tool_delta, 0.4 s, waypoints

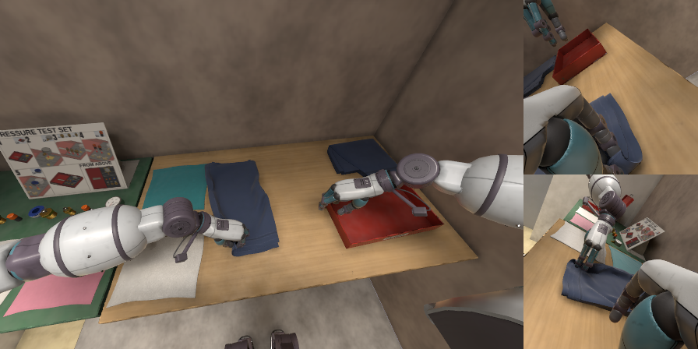R 240 544 301, -21 98 2, -97 -21 13, 30, tips 21 23 153, 22 93 155, 9 54 93. L -98 665 226, 5 100 1, -98 5 -18, 9, tips 22 -41 153, 30 -70 155, 6 -72 155. Base. Camera 696, 0 77 64, 100 0 0

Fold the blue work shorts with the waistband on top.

R500500500500500500501t500500500i500500500m500500500 L500500500500500500491t500493500i500509499m500509500 B500500500
